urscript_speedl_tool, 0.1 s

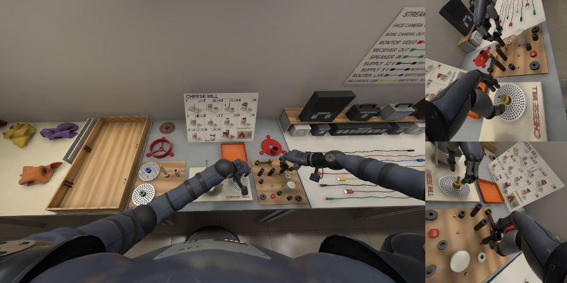R 367 674 323, 0 100 1, -71 -1 70, 12, tips 15 33 124, 24 58 125, 7 61 125, -10 40 61, -21 39 55. L 136 692 280, 0 100 0, -82 0 -57, 40, tips 15 -20 125, 24 -74 125, 7 -74 126, -10 -41 66, -22 -39 59. Base. Head 0 54. Camera 1624, 0 81 58, 100 0 0

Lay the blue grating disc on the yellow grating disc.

speedl(in_tool([0.104, 0.065, -0.174, -0.01, -0.01, -0.04]), a=5) # right
rq_move(255) # right
set_thumb([0.006, 0.010, 0.003]) # right
set_index([0.000, 0.000, 0.000]) # right
set_middle([0.000, 0.000, 0.000]) # right
set_ring([0.000, 0.000, 0.000]) # right
set_little([-0.006, 0.002, -0.016]) # right
speedl(in_tool([-0.094, 0.109, -0.162, 0.00, 0.00, 0.00]), a=5) # left
rq_move(149) # left
set_thumb([0.000, 0.000, 0.000]) # left
set_index([0.000, 0.000, 0.000]) # left
set_middle([0.000, 0.000, 0.000]) # left
set_ring([0.000, 0.000, 0.000]) # left
set_little([0.000, 0.000, 0.000]) # left
set_base([0.000, 0.000, 0.00])
set_head([0.00, 0.00])
